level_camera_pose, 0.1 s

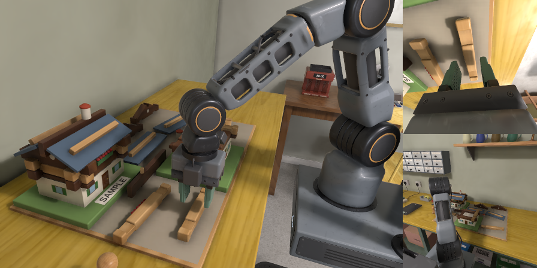R 12 374 471, 0 100 0, 96 0 -29, 41. Base. Camera 1289, 2 44 90, 100 -6 0
R503593368500600500596500471041 B500500500

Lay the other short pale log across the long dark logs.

R503596368500600500595500469041
